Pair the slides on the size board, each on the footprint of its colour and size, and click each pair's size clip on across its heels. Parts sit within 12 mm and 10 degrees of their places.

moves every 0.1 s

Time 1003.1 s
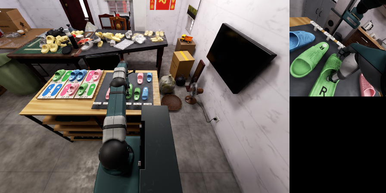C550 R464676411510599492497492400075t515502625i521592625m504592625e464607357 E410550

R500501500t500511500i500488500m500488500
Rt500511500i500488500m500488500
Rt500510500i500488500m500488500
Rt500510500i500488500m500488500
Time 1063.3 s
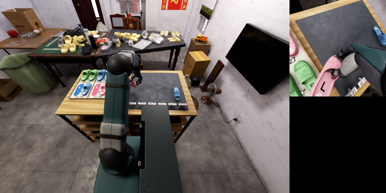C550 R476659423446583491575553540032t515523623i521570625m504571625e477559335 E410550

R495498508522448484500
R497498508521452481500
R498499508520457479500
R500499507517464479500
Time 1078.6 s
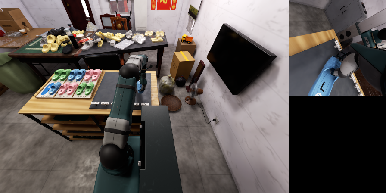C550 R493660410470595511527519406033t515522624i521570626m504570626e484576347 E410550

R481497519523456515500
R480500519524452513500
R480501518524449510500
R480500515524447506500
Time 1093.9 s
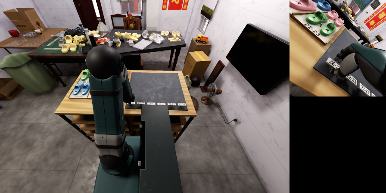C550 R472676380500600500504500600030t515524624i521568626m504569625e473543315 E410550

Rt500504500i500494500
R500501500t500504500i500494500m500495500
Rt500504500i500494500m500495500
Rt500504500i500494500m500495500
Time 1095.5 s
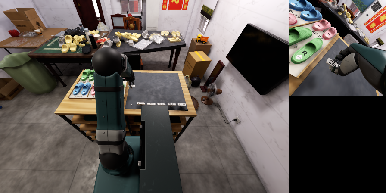C550 R471661419500600499501501600015t515529624i522558626m504560625e473548323 E410550

R495500570501499500500
R494501570501499500500
R494501569501499500500
R493501565
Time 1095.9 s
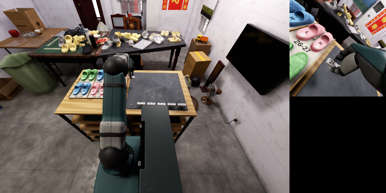C550 R468661449500600499500501600015t515529624i522558626m504560625e472565340 E410550

R494502556502499500500
R495504545
R496507530
R497509518501500500500
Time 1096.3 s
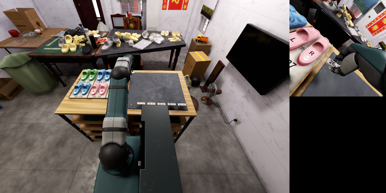C550 R466663466500600500499500600015t515529624i522558626m504560625e471584351 E410550

R499506509
hold
hold
hold
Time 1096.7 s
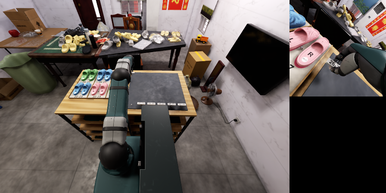C550 R466664467500600500499500600015t515529624i522558626m504560625e471588353 E410550

B504500500
B515500499
B531500498
B545500496
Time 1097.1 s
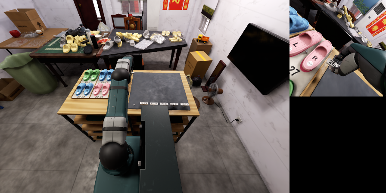C550 R466664467500600500499500600015t515529624i522558626m504560625e473588353 E410550

Rt503519494m501493497 B553500495
B556500494
B553500494
B545500495
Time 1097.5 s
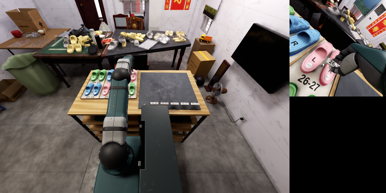C550 R466664467500600500499500600015t516529624i522558626m504560625e474588353 E410550

B532500497
B516500498
hold
hold
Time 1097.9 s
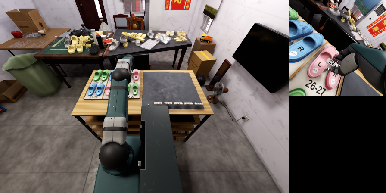C550 R466664467500600500499500600015t516529624i522558626m504560625e471588353 E410550

hold
hold
hold
hold
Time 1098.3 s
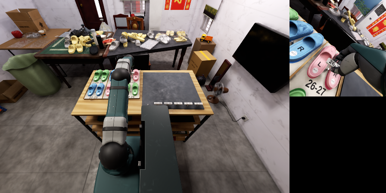C550 R466664467500600500499500600015t516529624i522558626m504560625e471588353 E410550

R501502500500501501500
R501504500501502501500
R502507500501502501500
R501509500
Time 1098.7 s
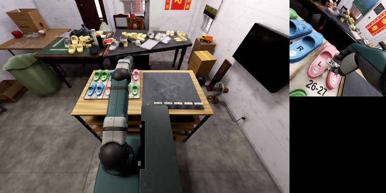C550 R467666467499600501501499600015t516529624i522558626m504560625e471588353 E410550

R500509500
R500506500
R500503500
hold
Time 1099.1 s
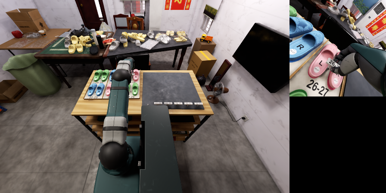C550 R467669467499600501501499600015t516529624i522558626m504560625e471589354 E410550

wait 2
R501500500
R502501500
R502502500t504519494i498486495m500494498
R501503500
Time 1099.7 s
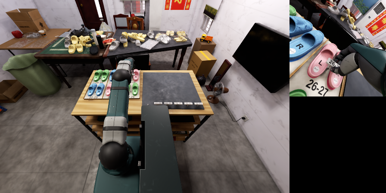C550 R467669467499600501501499600015t516529624i522558626m504560625e471590354 E410550

R500504500
R500505500
R500505500
R500505500t501519494
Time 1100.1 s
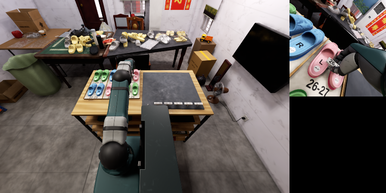C550 R467671467499600501501499600015t518529624i521559626m504559625e471591354 E410550

R500506500
R500506500
R500504500
hold
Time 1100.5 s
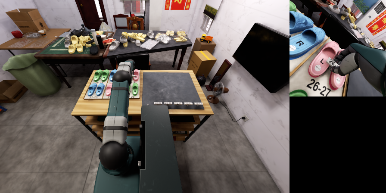C550 R467674468499600501501499600015t517529624i521559626m504559625e471592355 E410550

hold
Rt500515496i499489496m500496498
R500498499t500505499i500496499m500499500
R500496499t500499500i500501500m500501500
R500495499t501497500i500503500m500503500
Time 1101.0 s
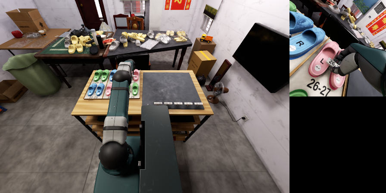C550 R467673467499600501501499600017t517528625i522559626m504560626e471591354 E410550

R499494495t501495500i500505500m500505500
R498493491500499500500t499494500i500510499m500508500
R498494487499499499500t498498500i500508499
R498497487499498499500t498502500i500504500
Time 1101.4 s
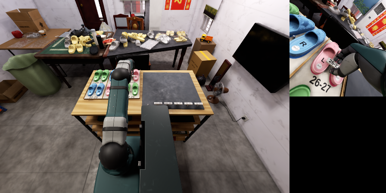C550 R467670464499600501500499600030t516523625i521568625m504567626e471586352 E410550

R498500491m500501500
R499502496i500499500
R500503499
R500504500
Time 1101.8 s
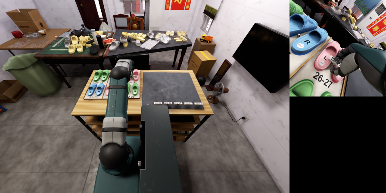C550 R466671462500600500499500600028t515526625i521568626m504568626e471583351 E410550

R500506500
R500508499
R500511499
R500514499
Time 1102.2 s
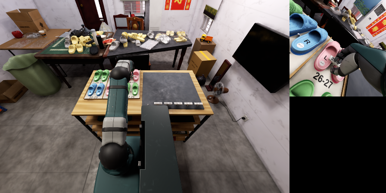C550 R466672462500600502499498600026t515526625i521567625m504567625e471584352 E410550

R501517499i499501501
R501519498i499502501
R501519498i499503501m500503501
Ri500504502
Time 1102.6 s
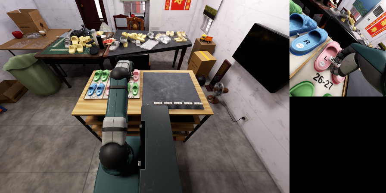C550 R466672463500600504499496600024t515526625i521565624m504565624e471584353 E410550

Ri500505502m500504502
Ri500506502m500505502
Ri500507502
Ri500507502m500506502
R502518497t500499500i500509502m500507503
R502512497i500510502m500507503
R502504497m500507503
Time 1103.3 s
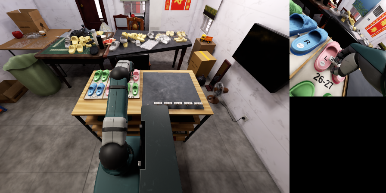C550 R466672463500600503499497600027t515525625i521567625m504568625e471584353 E410550

R502492493i500509502m500506503
R502480487m500505502
R502475474i500499500m500500499
R502481460i500495499m500496498
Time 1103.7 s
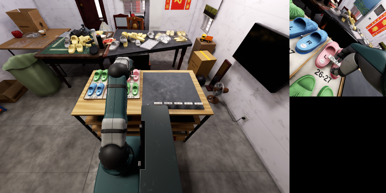C550 R467665456500600501499499600034t515525625i521575627m504573627e471574347 E410550

R502491447i500494499
R503497437499500500500m500497499
R503499431499501500500
R502500429
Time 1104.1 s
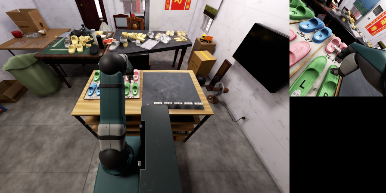C550 R468663430500600501500499600030t515525625i521569626m504569625e472555332 E410550

R502500429
R502500430
R501501431
R501502434
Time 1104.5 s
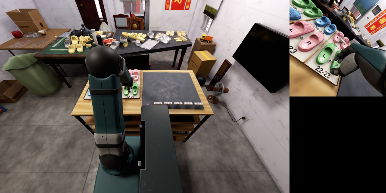C550 R469663401500600501500499600029t515525625i521569626m504569625e472543315 E410550

R501508444
R501514457499501500500
R500515472
R500512484
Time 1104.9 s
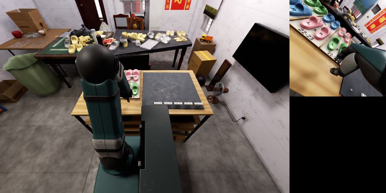C550 R469667381500600501501499600029t515525625i521569626m504569625e472539307 E410550

R500507493499500500500
R500503498
hold
hold
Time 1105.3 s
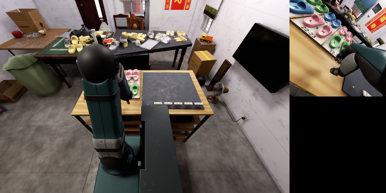C550 R469669380500600500501500600029t515525625i521569626m504569625e472539308 E410550

B499500500
B493500500
B482500500
B468500501
